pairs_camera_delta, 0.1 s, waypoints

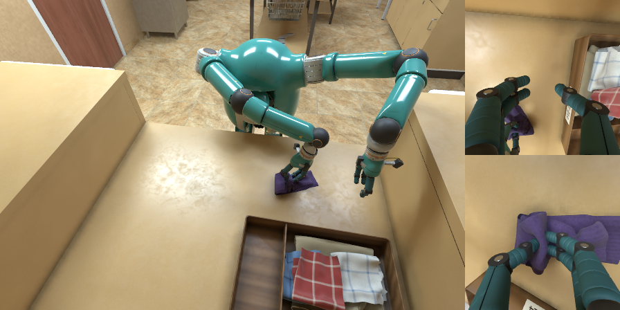R 236 95 1001, -26 66 71, 95 3 32, 5, tips 0 -12 144, 12 10 145, -12 10 145. L 437 107 817, 9 74 67, -23 67 -71, 39, tips 0 29 146, 12 -28 147, -12 -28 147. Base. Camera 878, -5 -64 -77

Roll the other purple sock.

R: position x=+9 y=-4 z=-1 rotation rx=+1.7 ry=+6.3 rz=-5.4 grip=+24 thumb thumb_x=+0 thumb_y=-15 thumb_z=+1 index index_x=+0 index_y=+15 index_z=+1 middle middle_x=+0 middle_y=+15 middle_z=+1 | L: position x=+0 y=+0 z=+0 rotation rx=+0.1 ry=+0.6 rz=-0.1 grip=-1 thumb thumb_x=+0 thumb_y=+0 thumb_z=+0 index index_x=+0 index_y=+0 index_z=+0 middle middle_x=+0 middle_y=+1 middle_z=+0 | base forward=+0 left=+0 turn_left=+0.0
